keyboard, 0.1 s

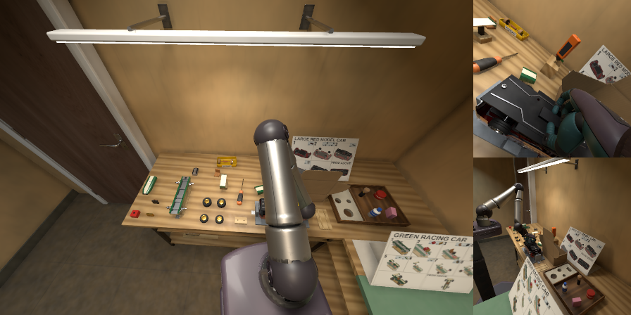R 261 804 388, 0 100 -1, 5 1 100, 9, tips 18 30 107, 18 63 108, 7 45 63, -10 42 56, -22 41 51. Base. Camera 927, 0 73 68, 100 0 0

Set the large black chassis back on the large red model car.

> d1 f2 x9
